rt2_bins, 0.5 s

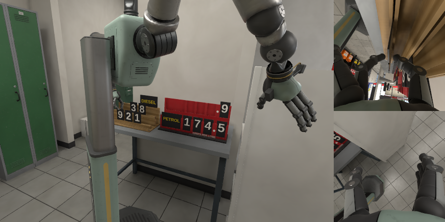R 354 -561 383, 58 8 -81, 0 -100 -10, 126, tips 0 -75 145, 23 74 147, 0 74 147, -23 74 147. L 141 573 129, 21 -47 -86, 84 54 -9, 17, tips 0 18 144, 23 -103 129, 0 -17 146, -23 -102 129. Base. Camera -239 -831 529, 49 82 -28, 86 -50 4

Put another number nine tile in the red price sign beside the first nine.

0 128 128 128 128 128 128 0 128 128 128 128 128 128 128 128 128 128 128 128 127 129 122 128 128 128 220 128 128 128 128 128 128 128 128 128 128 128 128 128 128 128
